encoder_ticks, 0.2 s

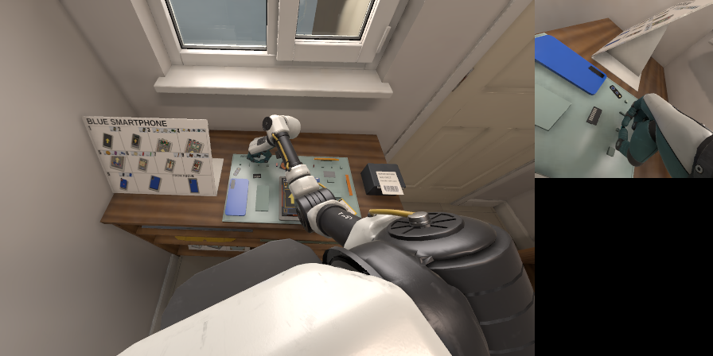R joints 29 8 73 40 -83 -63, 541 -198 34, 0 1 -100, 47 88 1, 0, tips 17 35 106, 19 54 108, 7 44 67, -10 41 60, -21 40 54. Torso joints 380. Base. Camera 66 -31 708, 49 -21 -85, -39 -92 1
2379,2139,2873,2508,1099,1332,0,17,35,106,19,54,108,7,44,67,-10,41,60,-21,40,54,380,0,0,2048

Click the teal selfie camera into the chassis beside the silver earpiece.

2325,2180,2978,2547,1061,1367,0,18,38,105,19,52,107,7,44,67,-10,41,60,-21,40,54,380,0,0,2048
